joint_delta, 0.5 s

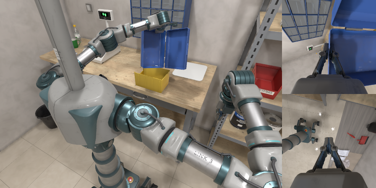R joints 100 104 -78 129 -80 97 -166, 294 -459 1126, 17 5 -98, 22 -98 -1, 0. L joints 109 -7 -89 42 45 -91 -16, 725 39 1303, 71 46 -54, -47 -26 -84, 3. Torso joints 418. Base. Camera -256 -401 1637, 66 40 -64, 49 -87 -3

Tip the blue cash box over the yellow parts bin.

R500502500502500499500501 L495542432644424521537497
